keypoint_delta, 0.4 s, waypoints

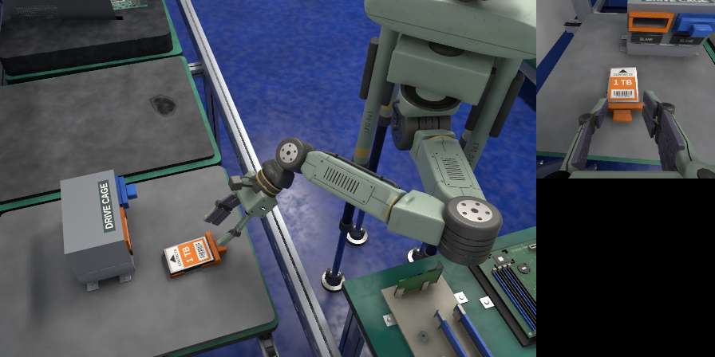R -102 915 669, -68 68 -26, -36 0 93, 55. Base. Camera 1783, 1 74 67, 100 -1 0

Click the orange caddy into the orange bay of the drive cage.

R509514497495495499495495498 B500500500
